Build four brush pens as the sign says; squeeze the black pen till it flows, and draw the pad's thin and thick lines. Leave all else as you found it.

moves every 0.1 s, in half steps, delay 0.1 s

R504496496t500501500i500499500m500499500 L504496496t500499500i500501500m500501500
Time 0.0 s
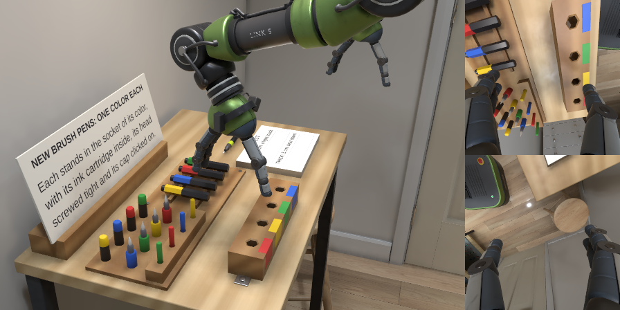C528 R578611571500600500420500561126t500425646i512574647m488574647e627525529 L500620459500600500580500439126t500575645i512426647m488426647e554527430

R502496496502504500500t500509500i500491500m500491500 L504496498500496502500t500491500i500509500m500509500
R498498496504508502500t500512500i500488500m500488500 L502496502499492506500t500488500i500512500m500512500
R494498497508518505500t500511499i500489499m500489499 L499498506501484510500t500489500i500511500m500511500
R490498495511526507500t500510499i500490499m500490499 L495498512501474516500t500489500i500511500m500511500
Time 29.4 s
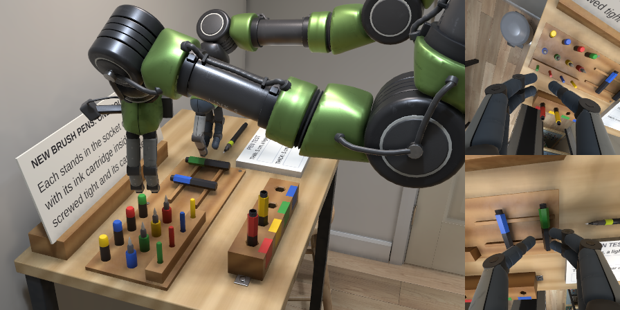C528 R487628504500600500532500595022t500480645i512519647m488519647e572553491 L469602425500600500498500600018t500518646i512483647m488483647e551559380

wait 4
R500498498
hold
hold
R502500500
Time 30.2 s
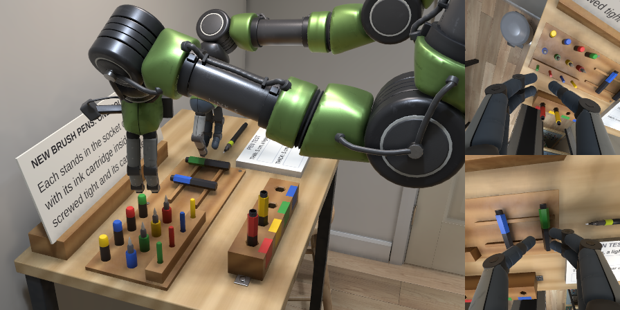C528 R486628504500600500532500595022t500480645i512519647m488519647e572553491 L469602425500600500498500600018t500518646i512483647m488483647e551559380

hold
hold
R504514502500498500500
R505528507500496500500
R507540509500494500500
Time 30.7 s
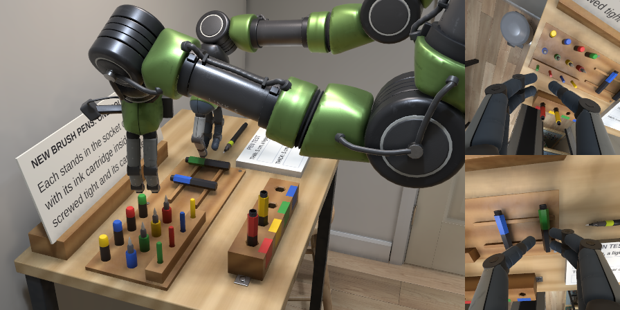C528 R487631505500600500531500595022t500480645i512519647m488519647e571553492 L469602425500600500498500600018t500518646i512483647m488483647e551559380

R505542509500494500500
R504536504
R502524502
R504514500
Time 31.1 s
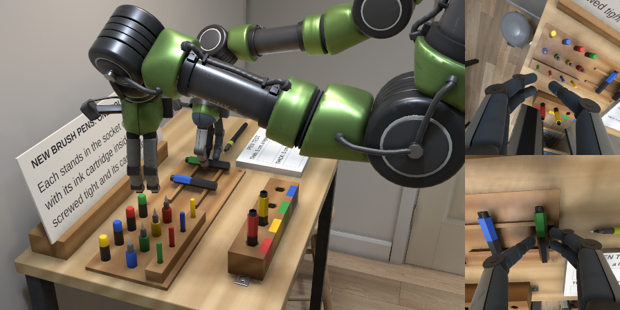C528 R487638506500600500529500596022t500480645i512519647m488519647e568551493 L469602425500600500498500600018t500518646i512483647m488483647e551559380

hold
R502500498
Rt500504500i500496500m500496500
Rt500505500i500495500m500495500
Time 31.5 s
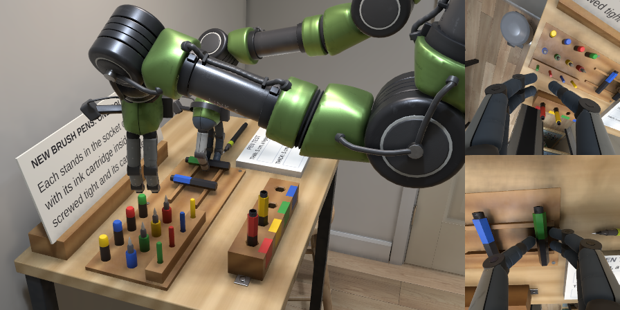C528 R487638506500600500529500596020t500481645i512518647m488518647e568551493 L469602425500600500498500600018t500518646i512483647m488483647e551559380

Rt500505500i500495500m500495500
Rt500501500i500499500m500499500
Rt500504498i500497498m500497498
Rt500508497i500494498m500494498
Rt500510496i500492497m500492497
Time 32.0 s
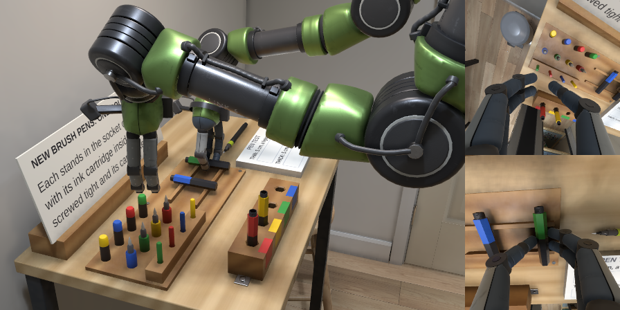C528 R487638506500600500529500596015t500484645i512516646m488516647e568551494 L469602425500600500498500600018t500518646i512483647m488483647e551559380

hold
hold
hold
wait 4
R504482498502500504500
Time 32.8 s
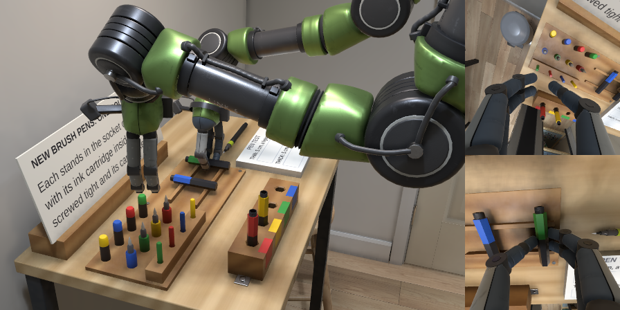C528 R487638506500600500529500596014t500485645i512515646m488515646e568551493 L469602425500600500498500600018t500518646i512483647m488483647e551559380

R504462498501498510500
R509432495502494522500
R513410489501490534500
R527412472502488548500
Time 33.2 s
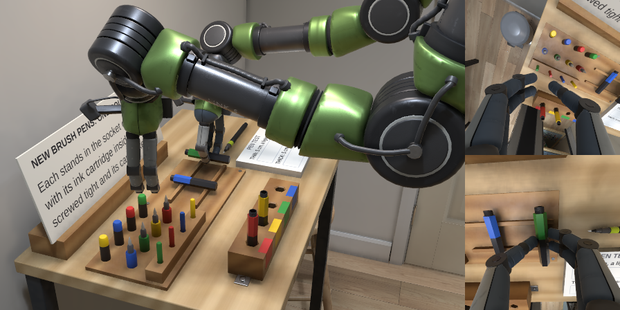C528 R487633506494600501528501596014t500485645i512515646m488515646e574554491 L469602425500600500498500600018t500518646i512483647m488483647e551559380

R538430457503486556500
R547458442503486560500
R552476432503486560500
R555488429502486562500
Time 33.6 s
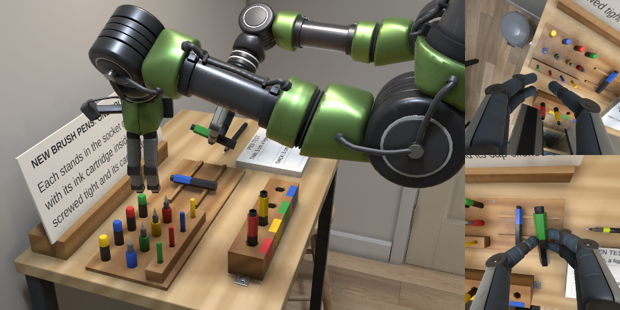C528 R493619498458591500517508598014t500485645i512515646m488515646e602562480 L469602425500600500498500600018t500518646i512483647m488483647e551559380

R555490429502484562500
R554492431502484562500
R554492431502484562500
R554494431502486562500
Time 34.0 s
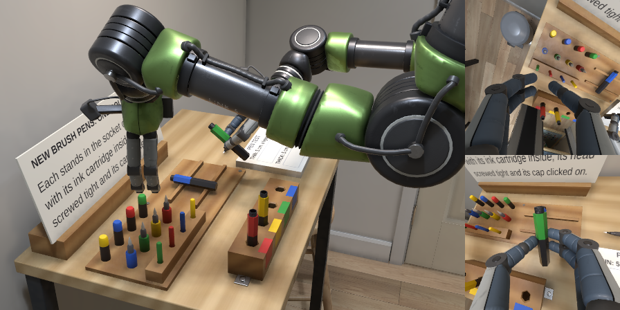C528 R502617485427568495503510599014t500485645i512515646m488515646e623561471 L469602425500600500498500600018t500518646i512483647m488483647e550559380

R552494430504486563500
R552496430504486563500
R552498430504486563500
R553510428503484560500
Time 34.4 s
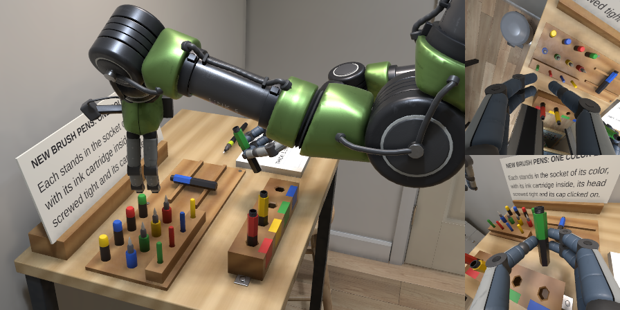C528 R511615472407536489491507599014t500485645i512515646m488515646e634558468 L469602425500600500498500600018t500518646i512483647m488483647e550559381

R550522432503486558500
R541528445502490546500
R529526462503494532500
R518516480503496516500
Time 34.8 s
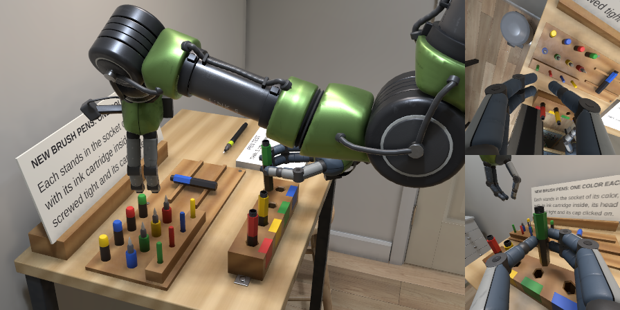C528 R519618460402505482482502598014t500485645i512515646m488515646e633559471 L469602425500600500498500600018t500518646i512483647m488483647e550559381

hold
R502500496
hold
hold
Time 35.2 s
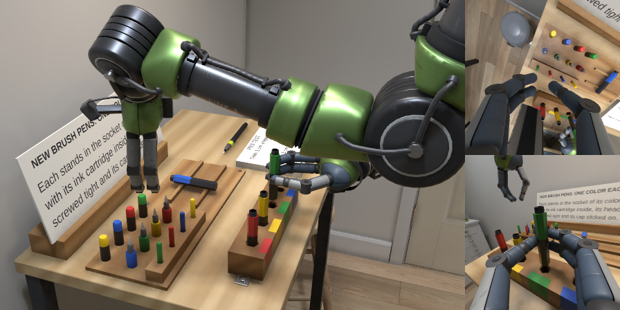C528 R520620459402500481481500598014t500485645i512515646m488515646e632559472 L469602425500600500498500600018t500518646i512483647m488483647e550559381

hold
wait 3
R502506498500496500500
R502512498500494498500
R500520498500494498500
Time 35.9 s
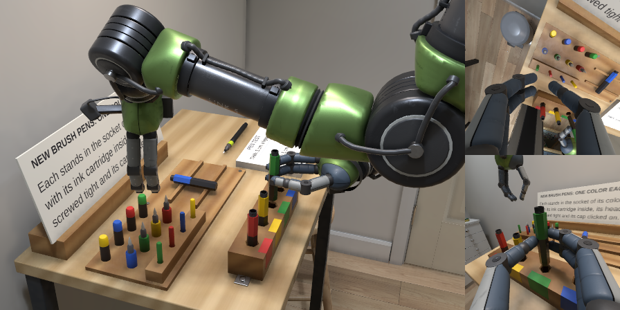C528 R520621458402501479479500598014t500485645i512515646m488515646e630559472 L469602425500600500498500600018t500518646i512483647m488483647e550559381

R500526498500494498500
R500530498
R502532498500498498500
R502530498
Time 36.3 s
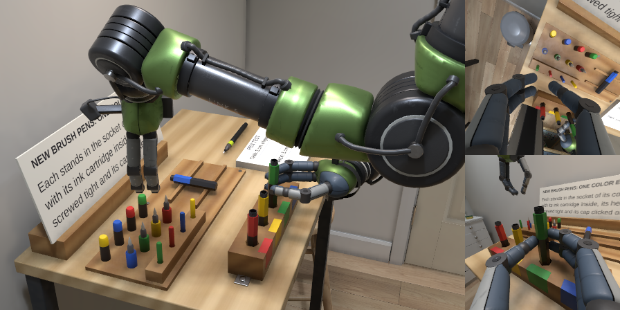C528 R520626458403501477477500597014t500485645i512515646m488515646e625560473 L469602425500600500498500600018t500518646i512483647m488483647e550559381

R502524498
R502514500
R502506500
hold
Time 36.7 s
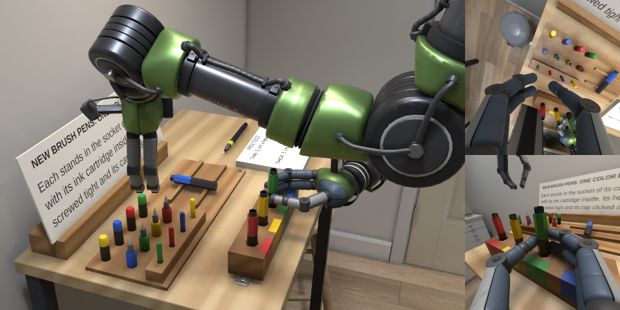C528 R520629458403502477477500597014t500485645i512515646m488515646e622561474 L469602425500600500498500600018t500518646i512483647m488483647e550559380

hold
R502500498t500507497i500495498m500494498
Rt500502499i500498499m500498499
Rt500499500i500501500m500501500
Rt500498500i500502500m500502500
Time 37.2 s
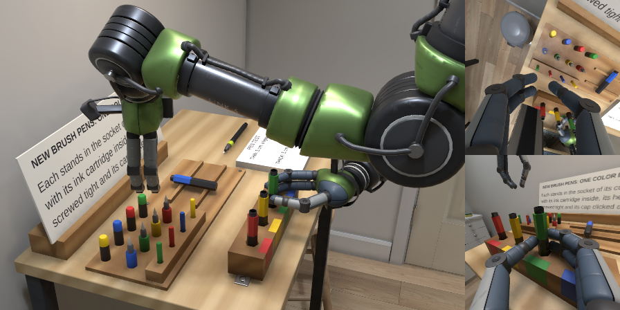C528 R520630458403502477477500597016t500484645i512516646m488516647e622561474 L469602425500600500498500600018t500518646i512483647m488483647e550559380

R502498500t500497500i500503500m500503500
R502494500t500497500i500503500m500503500
R502480500t500497500
R502462500
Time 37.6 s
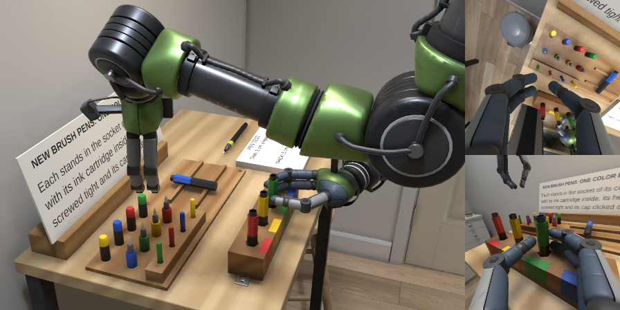C528 R520629458403502477477500597021t500481645i512519646m488519647e622561474 L469602425500600500498500600018t500518646i512483647m488483647e550559380

R502430500i500501500m500501500
R498406500500502498500m500499500
R485410509500506482500t500503499i500497499m500497499
R470434519497510466500t500499500i500501500m500499500
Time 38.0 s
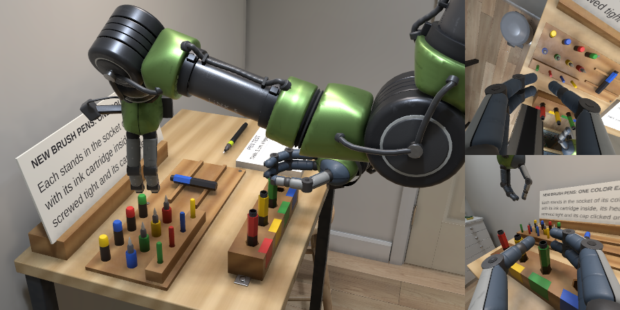C528 R519615459403506478478501597022t500480645i512519646m488519646e635558470 L469602425500600500498500600018t500518646i512483647m488483647e550559380

R457470530496514451500t500503499i500498499m500498499
R451498534497516444500t500506499i500496499m500495499
R447514535497518442500t500508497i500493498m500493498
R445518535497518440500t500506498
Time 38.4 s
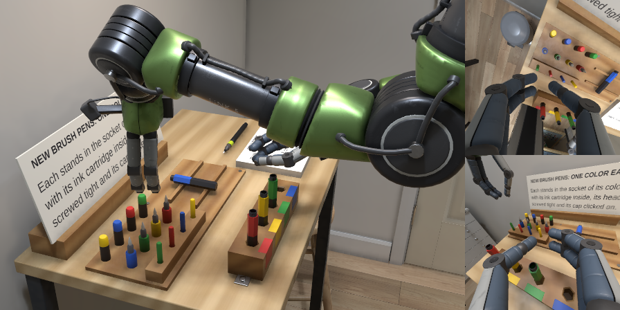C528 R512612464407533485486507599015t500484644i512517645m488516646e637557470 L469602425500600500498500600018t500518646i512483647m488483647e550559381

R447520535495518439500t500495502i500503501m500504501
R447520535495518439500i500505502
R446522537498518438500i500505502
R445522535498518438500
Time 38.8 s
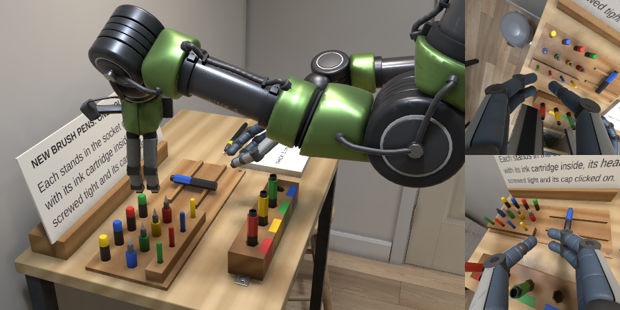C528 R501618471428569494503512599019t500481645i512518646m488518646e624561474 L469602425500600500498500600018t500518646i512483647m488483647e550559380

R444522537498518438500
R445524535498518438500
R444524537498518438500
R445524535498518438500
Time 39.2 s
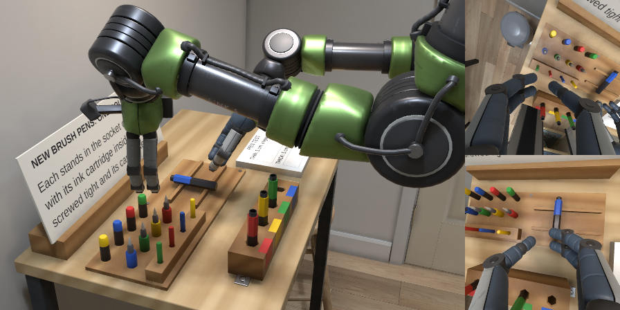C528 R492622477454589499516510598021t500481645i512518646m488518646e607562478 L469602425500600500498500600018t500518646i512483647m488483647e550559380

R447522535497518440500
R449520534497516444500
R459514526498514456500
R472508518499510470500
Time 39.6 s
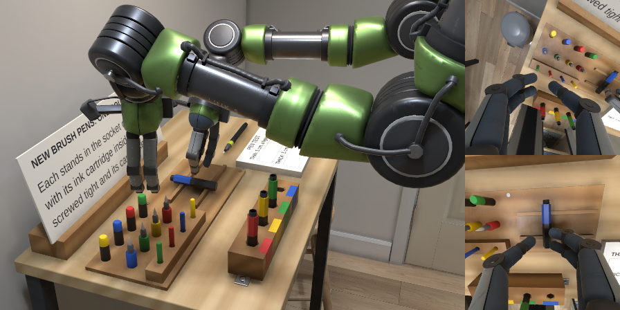C528 R483627484490599500529503596021t500481645i512518646m488518646e580557483 L469602425500600500498500600018t500518646i512483647m488483647e551559380

R489504509499504484500
R498500504
hold
hold
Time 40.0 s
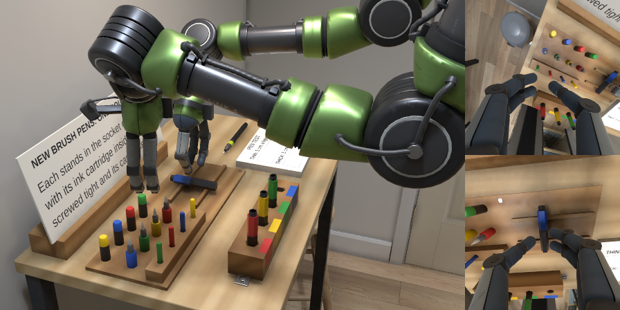C528 R480628485500600500532500595021t500481645i512518646m488518646e569553486 L469602425500600500498500600018t500518646i512483647m488483647e551559380

hold
hold
hold
hold
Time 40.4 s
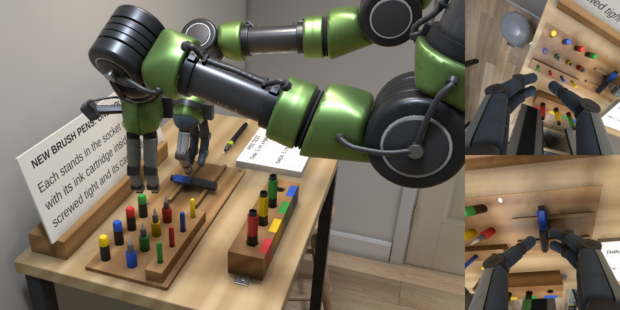C528 R480628485500600500532500595021t500481645i512518646m488518646e569553486 L469602425500600500498500600018t500518646i512483647m488483647e551559380

hold
hold
R502514500500502500500
R502530502
R502540502
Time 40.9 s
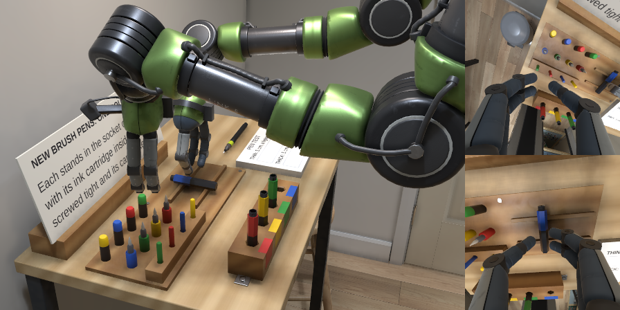C528 R480630485500600500532500595021t500481645i512518646m488518646e568553486 L469602425500600500498500600018t500518646i512483647m488483647e551559380

R502540502502502500500
R502534500
R504524498
R504512498
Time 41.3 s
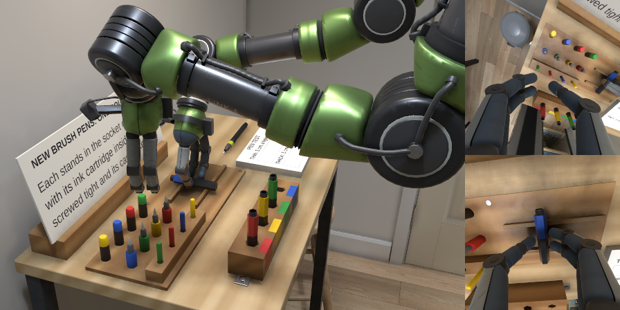C528 R480637486500600500533499594021t500481645i512518646m488518646e566551486 L469602425500600500498500600018t500518646i512483647m488483647e551559380

R502504500
hold
Rt500504500i500496500m500497500
Rt500505500i500495500m500496500
